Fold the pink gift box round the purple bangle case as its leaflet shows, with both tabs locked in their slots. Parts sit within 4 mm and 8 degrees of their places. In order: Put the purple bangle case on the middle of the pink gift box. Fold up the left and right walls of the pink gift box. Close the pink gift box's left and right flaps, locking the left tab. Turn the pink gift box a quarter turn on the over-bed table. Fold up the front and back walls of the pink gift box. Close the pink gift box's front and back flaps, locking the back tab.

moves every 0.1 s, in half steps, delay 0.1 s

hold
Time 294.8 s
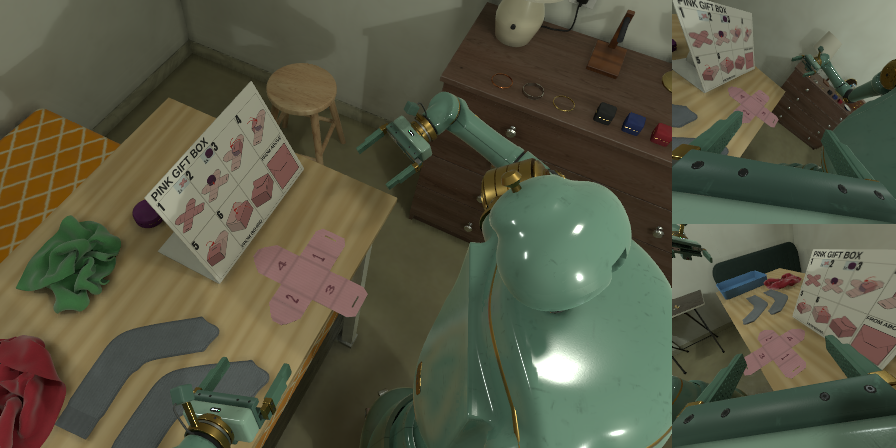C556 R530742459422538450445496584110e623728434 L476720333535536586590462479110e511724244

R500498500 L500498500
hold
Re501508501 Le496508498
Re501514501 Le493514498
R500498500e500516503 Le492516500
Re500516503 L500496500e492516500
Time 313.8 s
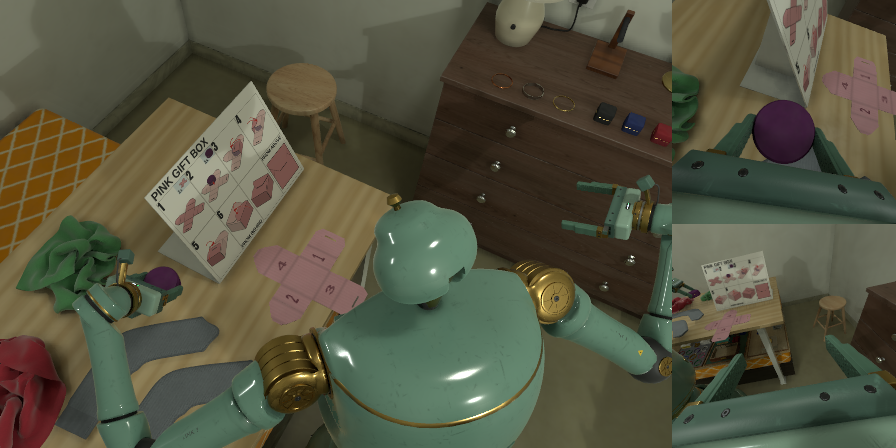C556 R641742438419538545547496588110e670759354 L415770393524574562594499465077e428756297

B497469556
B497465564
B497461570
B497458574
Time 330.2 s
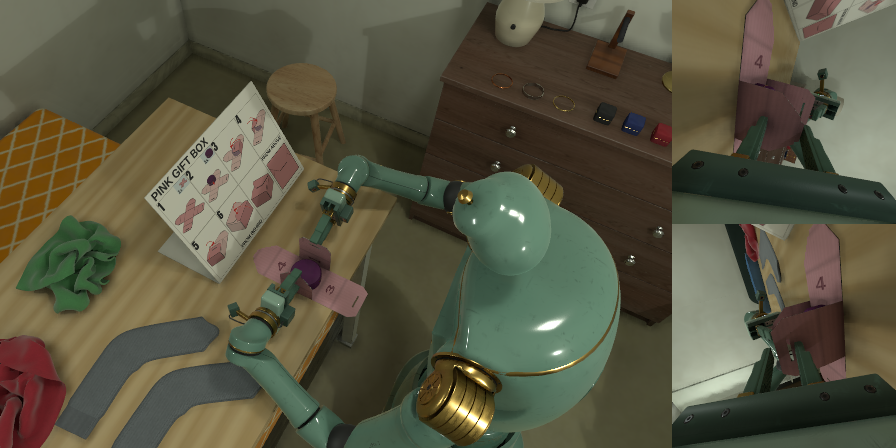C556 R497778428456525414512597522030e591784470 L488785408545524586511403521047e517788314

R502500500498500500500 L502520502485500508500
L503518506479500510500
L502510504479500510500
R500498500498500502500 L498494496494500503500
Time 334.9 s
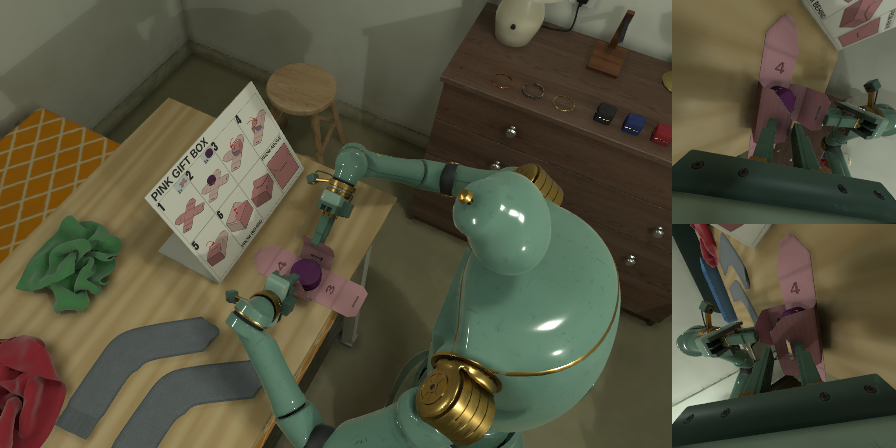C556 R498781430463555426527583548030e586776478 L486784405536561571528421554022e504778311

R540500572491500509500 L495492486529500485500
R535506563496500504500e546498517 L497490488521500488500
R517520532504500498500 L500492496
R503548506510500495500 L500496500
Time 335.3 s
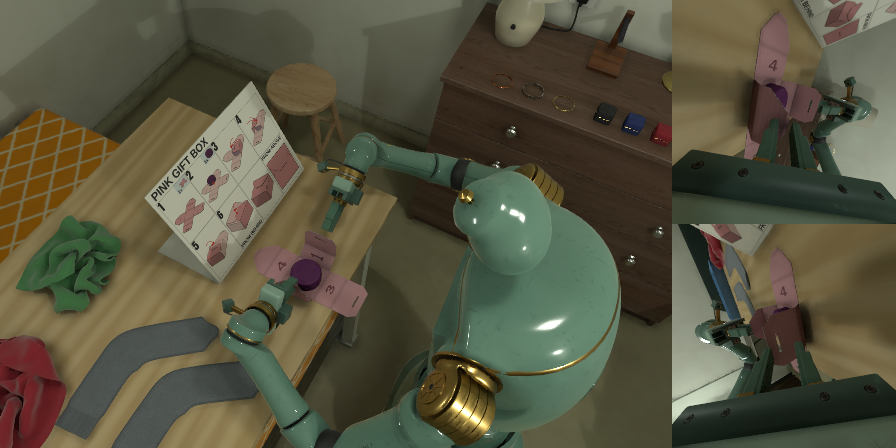C556 R505782442461552424524586546030e595776482 L486782403540548578522412542017e508781309

R495564490512500495500 L502498504
R489538473510500495500 L505498506
R482502460 L505496506
R475490450498500502500 L507496511498500502500
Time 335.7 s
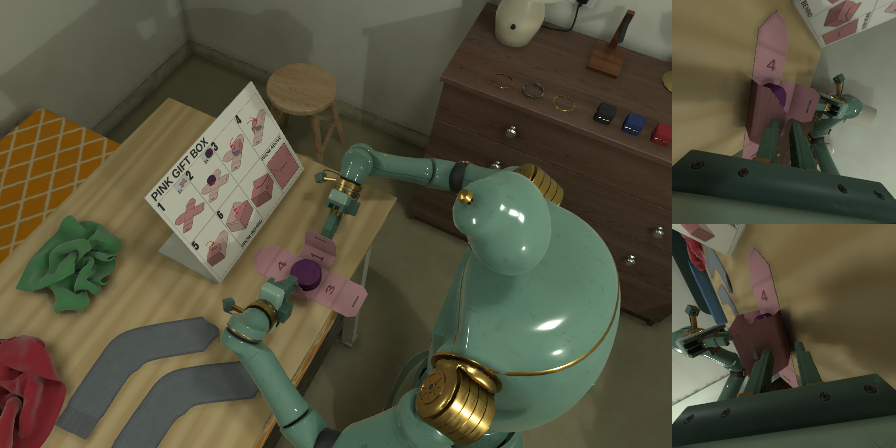C556 R503791439463558427527582551030e594777480 L486782404540548578522412543017e508782310

R472494447 L510498519494500503500
R477500454530500483500e435478495 L512502523492500505500
R484504467567500465500 L515506525490500505500
R490508483557500472500 L515508525490500505500
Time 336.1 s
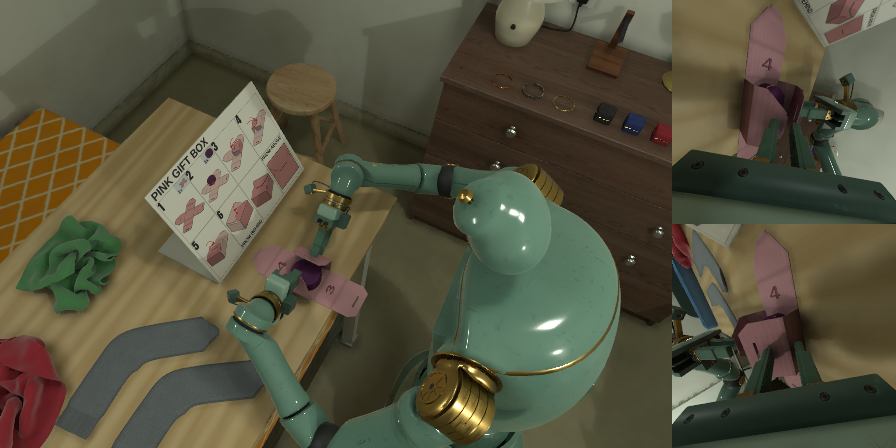C556 R497790428468571437533570563030e585776477 L488782408539552576524415546017e507781312

R495514490529500487500 L515512525488500505500
R500510496 L515516525487500507500
R500502498502500500500 L512516519489500507500
L507510509492500505500
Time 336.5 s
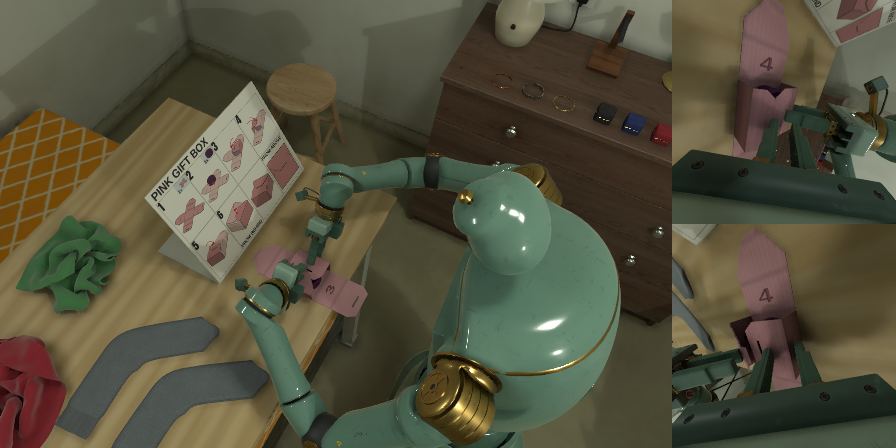C556 R496793426476585453539553576030e573768478 L491785413537559571527420553017e505780317

L502504504
hold
hold
hold
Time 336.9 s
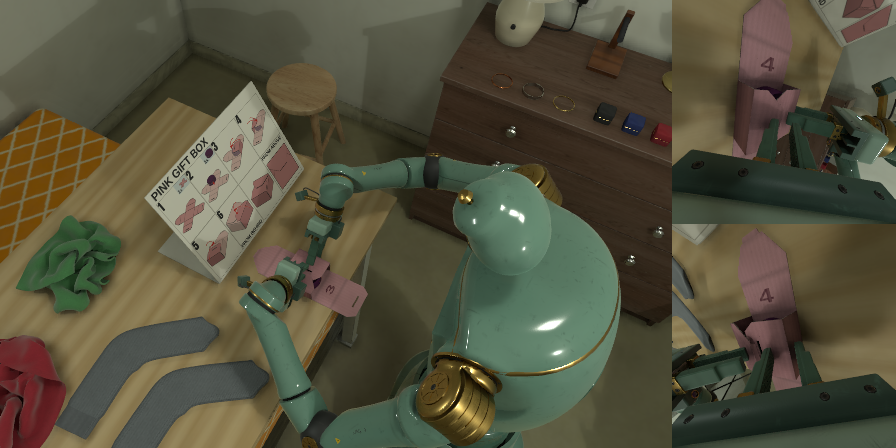C556 R496793426476585453539552576030e573768478 L491786415536563569529422556017e505779318

R500500500500502500500 L500500496
R500502500 L497504494
R502500500498502500500 L500504498
L502504502
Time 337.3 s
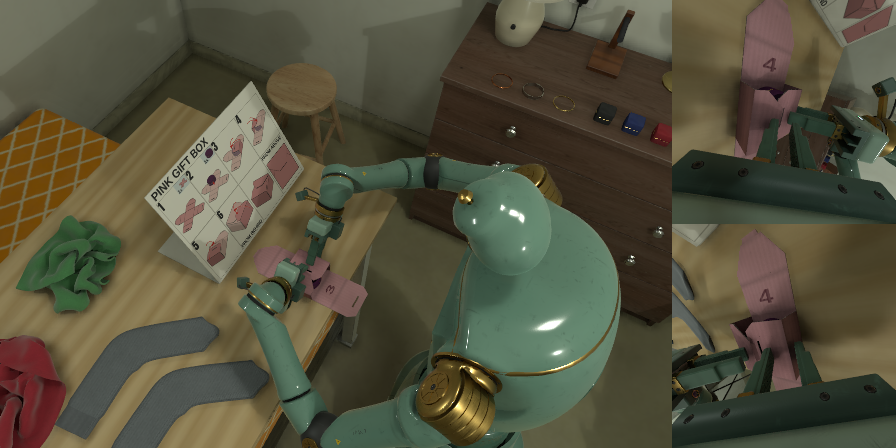C556 R496793426475585453540553575030e573768478 L491787414536562569529422555016e505779317

L503502506
L505500506
L505498506
R500498498502500498500 L505500506
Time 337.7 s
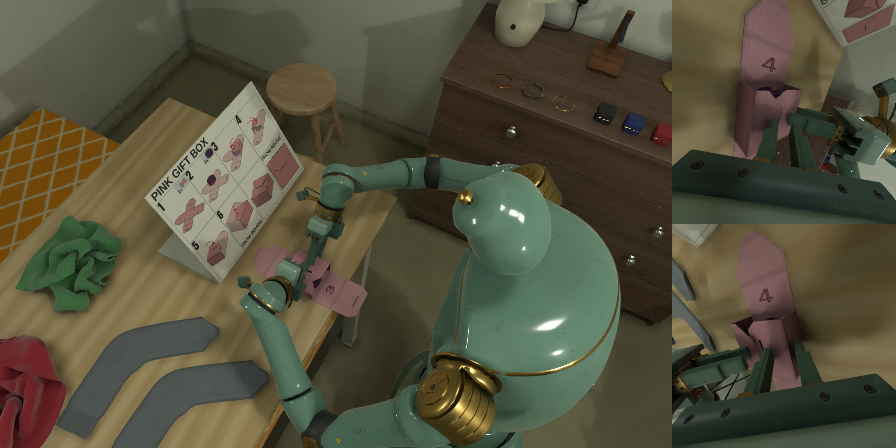C556 R496793426475585453540553575030e573768478 L492787415536563569529422555017e505779318

R500500498504500498500 L503500506
L502500504
R500500500504500498500 L502502504
R500500500506500497500 L504504504e509506507
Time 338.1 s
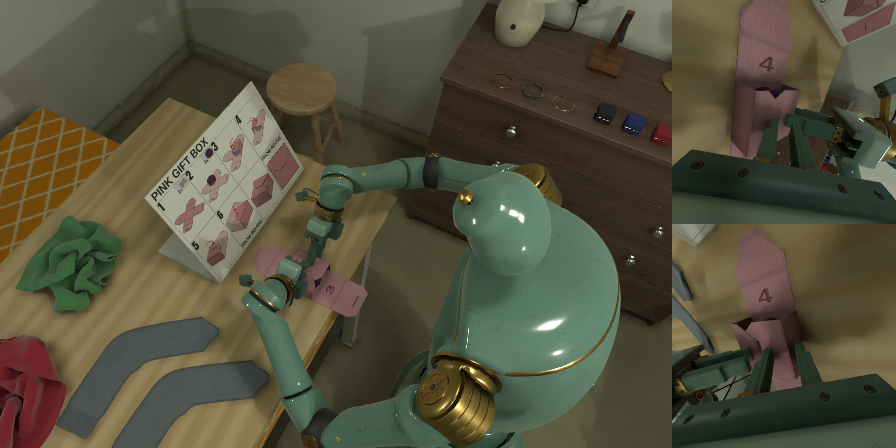C556 R496793425476586455541551576030e572768478 L492787416536563569529422555017e505780319

L502502502
hold
R502500500494500503500 L500494496
R502498500488500505500 L495486488
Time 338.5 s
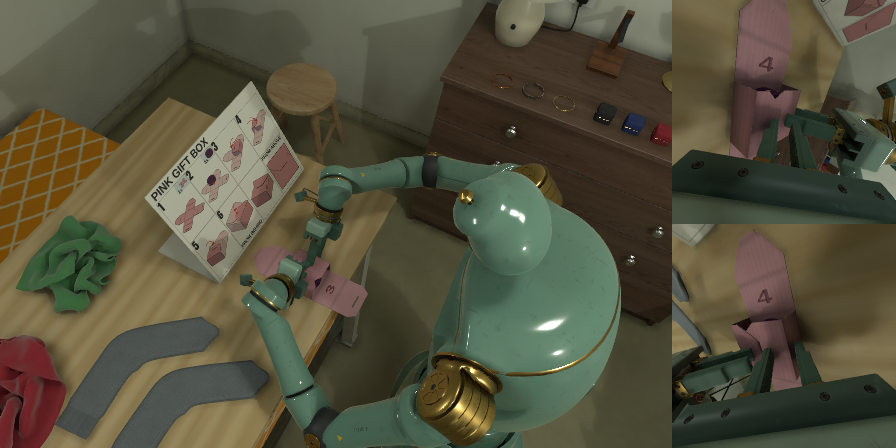C556 R496793425477587456541550576030e571767478 L492788416536563569529422555017e506780320

R502496502492500505500 L492482483
L492482479
L493488487
hold
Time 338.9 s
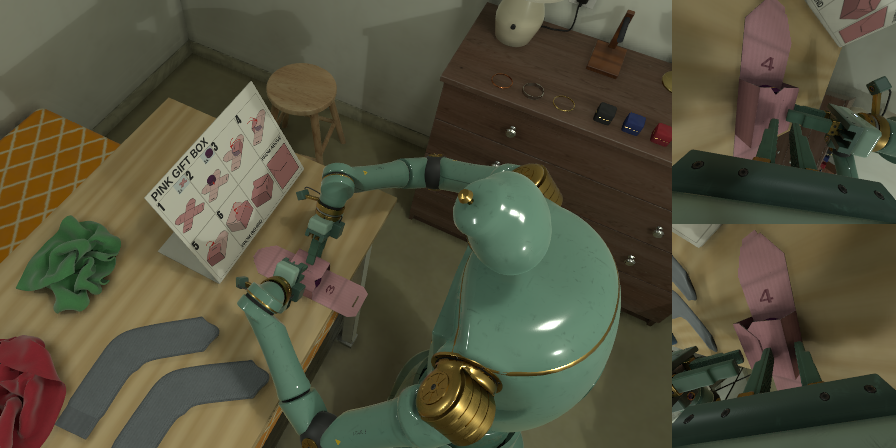C556 R496793426475584452540554574030e574768478 L491784413536563569529422555017e505779317

hold
hold
R515482527498496504500 L499480492494498505540
R528468553499492508500 L495466490487498511540
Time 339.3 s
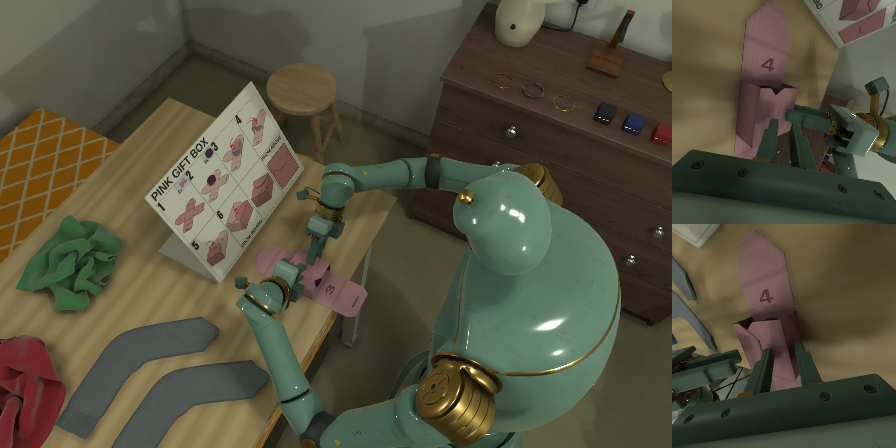C556 R496792426475584452539554574030e574768478 L490784412536563569529422556021e504779317

R528472555498486516500 L498474498480496520540
R521484544497480524500 L503494506474496525540
R516492539495476529500 L503508510471494529533
R516498535495474533500 L505514514467494532500e461446526
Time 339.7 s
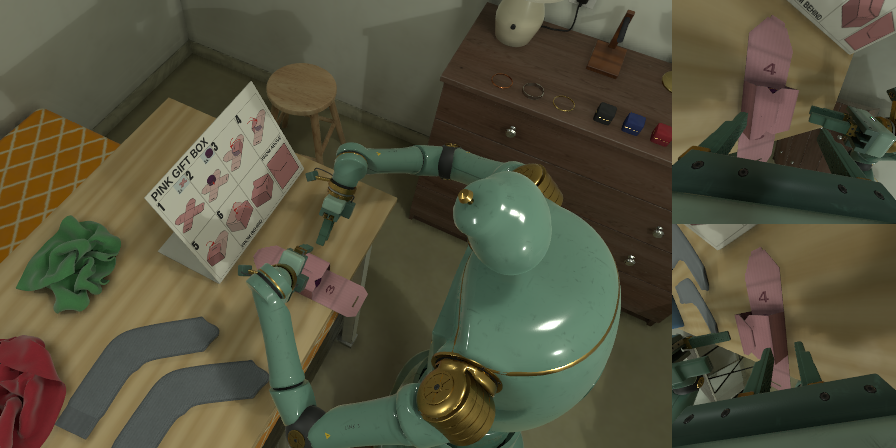C556 R502787438469579447522560577030e583766485 L490780412522578558538438568109e498772318

R515502531496472535500e547514505 L505516514467494532500e455432531
R513502529496470535500 L505516514467494532500e458424539
R513502529496470535500 L505514514467494532500e463420550
R513502529496472535500 L505512514467494532500e472416559
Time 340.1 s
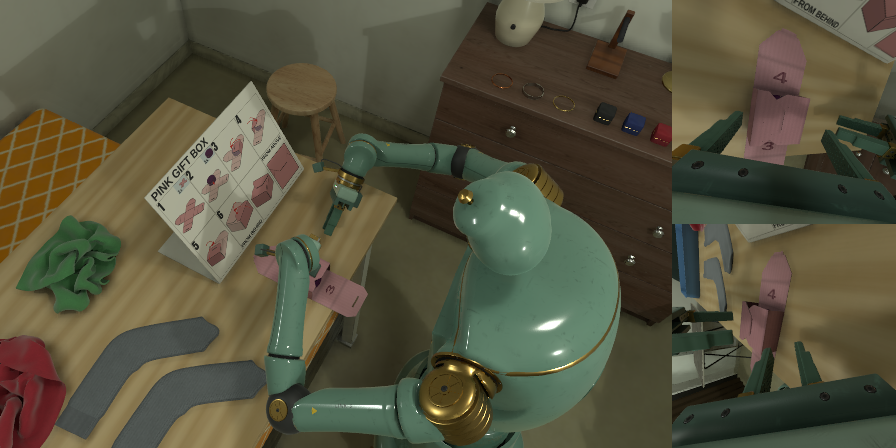C556 R504787444463568437488564576030e594769488 L491784416499593537546468583110e489758325

R515502529496472537500 L505512514467494530500e483414568
R515502527496472535500 L505510510469494529500e493420571
R510502515496482521500 L505506506482496518500e499452546
L502502502495500507500
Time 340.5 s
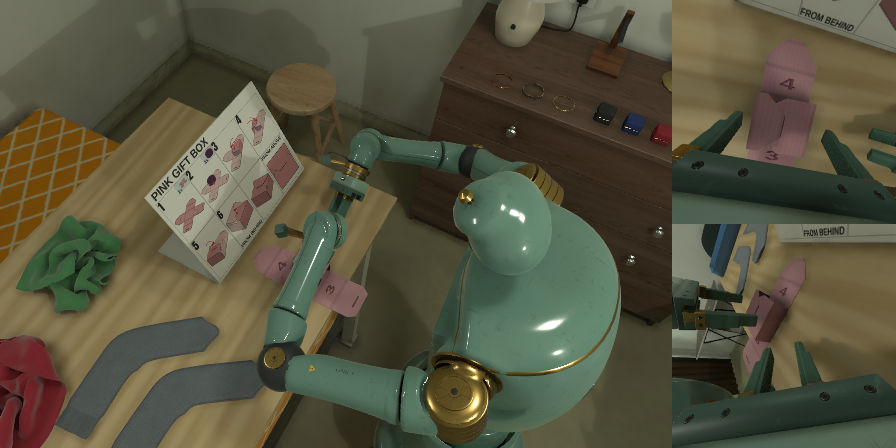C556 R507788451461556427458560568030e600769488 L492787418476596514546498589110e485740339

R500498498
hold
L502502500500500498497
L500526498e500502498
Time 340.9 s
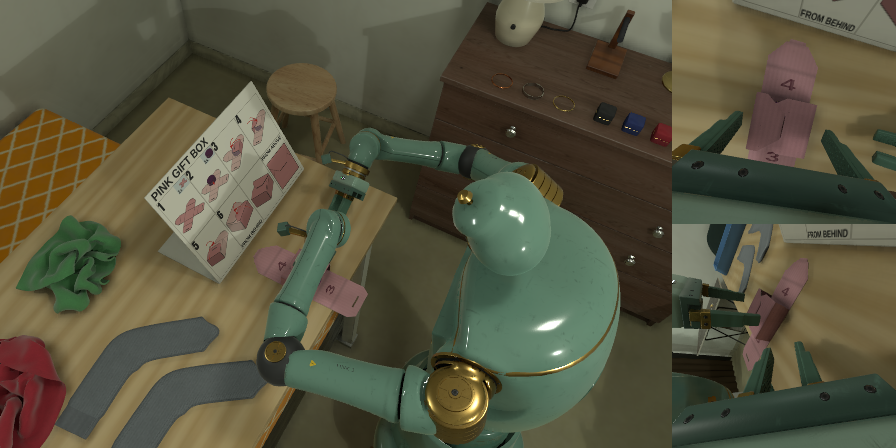C556 R507788451461555426456560567030e600770489 L492787418475596513546500589110e485738341

L498548496500500500497e500502498
L498548496e500502498
L500538498500500500497e500500500
L500522500e500496502
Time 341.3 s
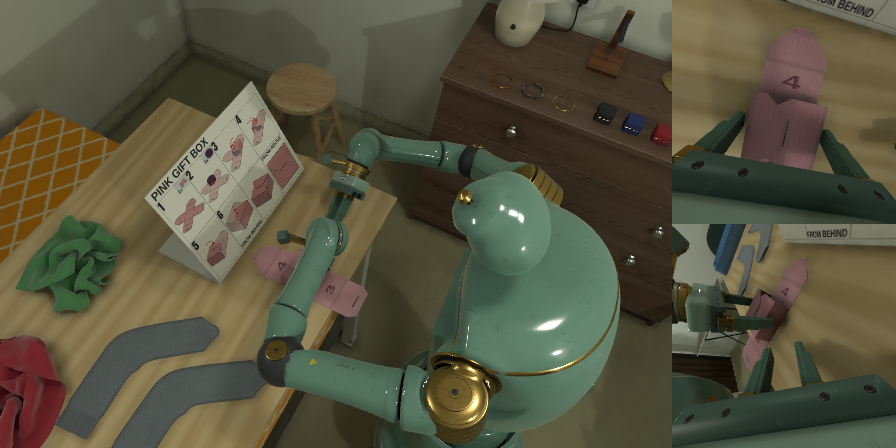C556 R507788451461555426457560567030e600770489 L491796418476596513546500589100e485738341

L502510500500500500497e500494502
hold
L502500498500500500497
hold
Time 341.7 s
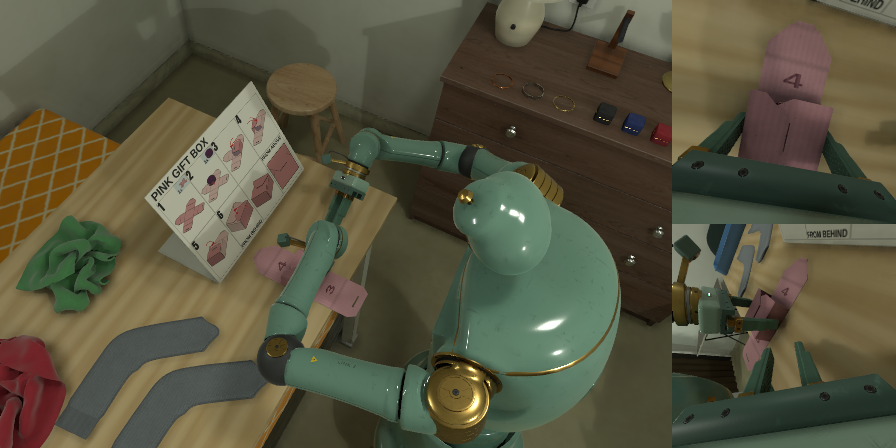C556 R507788451461555426457560567030e600769489 L491799418476596513546500589094e485738341

L500500500500500500497
hold
L500500500500500500497
hold
L502500500500500500497
R500500500500500502540 L502500500500502500500
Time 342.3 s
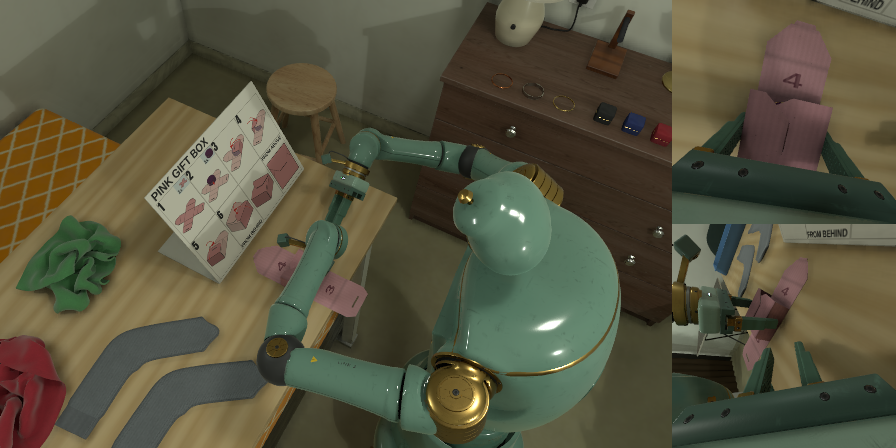C556 R507788451461555426457560567030e600769488 L491799418476596513546500589093e485738341

R500500496503496506540 L502500500500506500497
R499502492505492510540 L502502500500512500500
R499502490507490511539 L502502500500520500500
R499502492507490511500 L500502498500526500500
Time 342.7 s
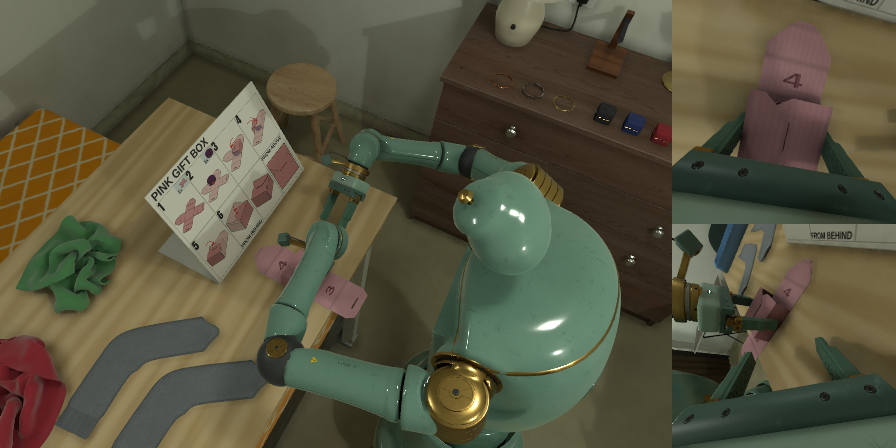C556 R507788450461555426452557567087e600770488 L491799418476596514550500587093e485738341

R497500492505490512500 L500502500500532500500
R497500492505490512500 L502502500500534500500
R499502490505492512500 L504502500500536500500
R499502490507492511500 L504500500500536500500
